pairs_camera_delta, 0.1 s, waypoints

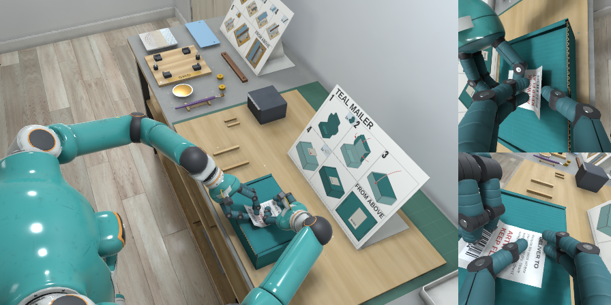R 130 156 1196, -34 -13 93, 79 -58 20, 21, tips 0 -18 145, 12 19 147, -12 20 147. L 59 168 1160, 64 63 43, -75 62 21, 16, tips 0 18 146, 12 -15 147, -12 -15 146. Base. Camera 1091, 0 -68 -74

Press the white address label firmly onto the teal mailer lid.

R: position x=+0 y=+8 z=+6 rotation rx=-0.7 ry=+0.6 rz=+0.2 grip=+8 thumb thumb_x=+0 thumb_y=-9 thumb_z=+3 index index_x=+0 index_y=+0 index_z=+0 middle middle_x=+0 middle_y=-3 middle_z=-1 | L: position x=-10 y=-3 z=-2 rotation rx=+0.3 ry=+0.3 rz=-0.4 grip=-1 thumb thumb_x=+0 thumb_y=-1 thumb_z=+0 index index_x=+0 index_y=+1 index_z=-1 middle middle_x=+0 middle_y=+0 middle_z=+0 | base forward=+0 left=+0 turn_left=+0.0
